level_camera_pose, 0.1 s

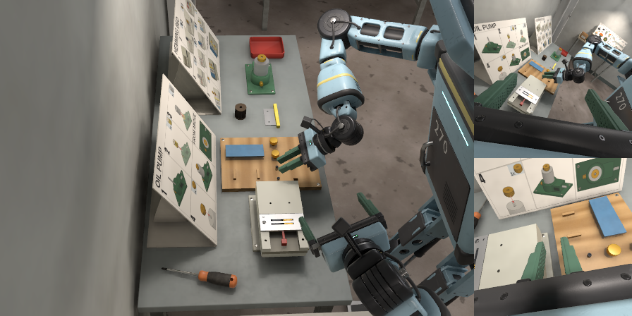R 162 1090 946, -78 63 -5, -5 1 100, 25. L 206 788 566, -20 32 93, 92 -27 29, 110. Base. Camera 1193, 2 75 66, 100 -3 0
R540772487422563495495501600025 L552697391480532593592473529110 B500500500

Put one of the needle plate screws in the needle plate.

R540778492423564496495501600025
